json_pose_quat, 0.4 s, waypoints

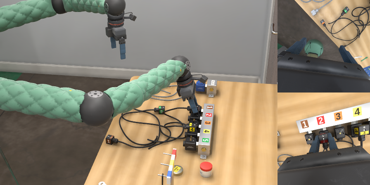R 985 -379 88, 27 -18 -94, -54 -84 1, 27. L 745 -112 295, 0 0 -100, 0 -100 0, 110. Camera 204 -1808 1148, 30 80 -52, 93 -37 -4
{"right": {"position": [0.985, -0.379, 0.088], "rotation": [0.050, 0.946, -0.279, 0.159], "gripper": 0.027}, "left": {"position": [0.745, -0.112, 0.295], "rotation": [0.001, -1.000, 0.000, 0.001], "gripper": 0.110}}

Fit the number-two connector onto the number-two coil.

{"right": {"position": [0.985, -0.379, 0.081], "gripper": 0.000}, "left": {"position": [0.745, -0.113, 0.295]}}
